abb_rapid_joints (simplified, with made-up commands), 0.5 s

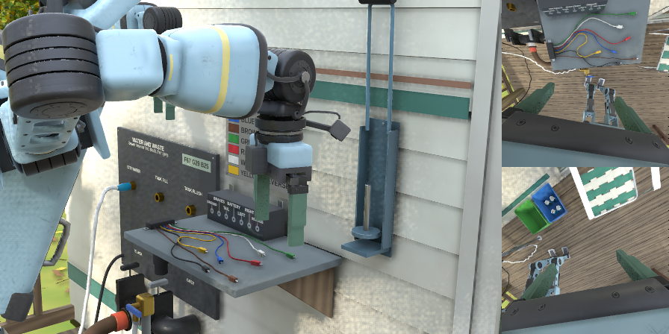R joints 37 113 -10 116 112 -84 20, 350 -480 286, 0 0 -100, 0 -100 0, 110. L joints 147 56 -96 124 119 -98 69, 360 238 348, 0 0 -100, 0 -100 0, 110. Torso joints 439. Base. Camera -3 -1292 568, 35 91 -22, 93 -36 1
T_ROB_R: MoveAbsJ [36.7,113.1,-10.1,116.2,112.2,-84.4,20.3], v10, fine, tool0;
T_ROB_R: g_MoveTo 110.0;
T_ROB_L: MoveAbsJ [147.1,56.1,-95.7,124.4,118.6,-97.9,69.4], v10, fine, tool0;
T_ROB_L: g_MoveTo 110.0;
Set_torso [438.7];
Set_base [0.0,0.0,0.0];

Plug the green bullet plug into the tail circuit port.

T_ROB_R: MoveAbsJ [36.5,113.0,-9.9,116.0,112.2,-84.4,20.2], v10, fine, tool0;
T_ROB_L: MoveAbsJ [144.1,53.4,-96.4,122.3,115.2,-95.8,66.7], v60, fine, tool0;
T_ROB_L: g_MoveTo 70.0;
Set_base [0.1,-0.1,0.0];
